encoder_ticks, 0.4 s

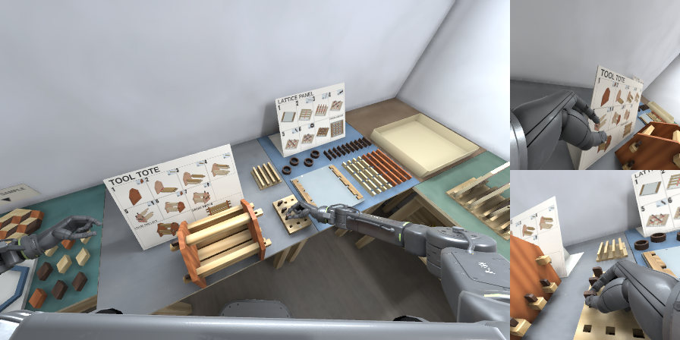R joints 42 43 -93 66 4 32 115, 455 -130 49, -27 81 -52, 95 30 -3, 0, tips 13 33 105, 14 48 106, 6 37 54, -8 34 49, -17 32 45. L joints -24 83 -29 66 16 70 125, 331 484 200, 7 -94 -32, -99 -11 9, 8, tips 12 -25 105, 13 -53 105, 5 -36 62, -8 -33 56, -18 -33 50. Torso joints 923. Base. Camera 129 3 737, 63 1 -78, 2 -100 0
2529,2534,986,2801,2090,2417,3353,0,13,33,105,14,48,106,6,37,54,-8,34,49,-17,32,45,1778,2987,1721,2795,2226,2840,3465,8,12,-25,105,13,-53,105,5,-36,62,-8,-33,56,-18,-33,50,923,0,0,2048

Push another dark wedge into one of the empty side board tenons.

2562,2575,972,2888,2084,2370,3379,0,14,45,100,16,37,102,6,37,55,-8,34,49,-17,32,45,1778,2987,1721,2795,2226,2840,3465,7,12,-25,104,13,-53,105,5,-36,62,-8,-33,55,-18,-33,50,923,0,0,2048
